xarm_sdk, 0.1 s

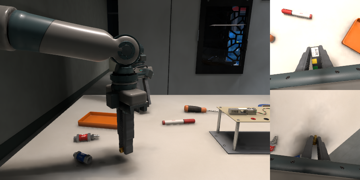R 816 -288 38, 1 0 -100, 62 -78 0, 15. L 860 68 53, 21 -28 -94, -84 -54 -3, 30. Camera 876 -716 301, -8 97 -23, 100 8 0
right.set_servo_cartesian([816.2, -287.7, 38.4, 179.7, -0.3, 38.4])
right.set_gripper_position(98)
left.set_servo_cartesian([860.5, 67.8, 52.5, -178.4, -20.2, -58.1])
left.set_gripper_position(196)

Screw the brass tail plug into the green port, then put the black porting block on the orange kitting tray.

right.set_servo_cartesian([801.9, -274.0, 60.7, 179.8, -1.2, 43.9])
right.set_gripper_position(2)
left.set_servo_cartesian([843.6, 60.5, 65.3, -174.6, -19.1, -77.7])
left.set_gripper_position(5)
